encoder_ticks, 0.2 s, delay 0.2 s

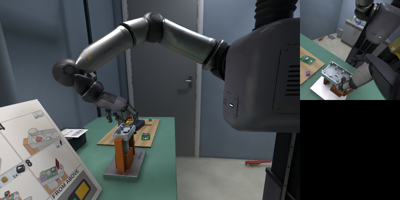R joints 122 2 40 78 151 101 53, 418 -58 173, 1 -43 -90, -100 0 -1, 68, tips 13 -1 105, 20 79 105, 5 80 106, -9 34 55. Torso joints 808. Base. Camera 260 361 329, 15 -97 -21, -99 -15 -4
3434,2070,2508,2936,3761,3195,2656,68,13,-1,105,20,79,105,5,80,106,-9,34,55,808,0,0,2048

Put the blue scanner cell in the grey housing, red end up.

3435,2070,2508,2937,3761,3196,2656,63,13,-6,104,16,85,105,4,54,93,-9,34,55,808,0,0,2048
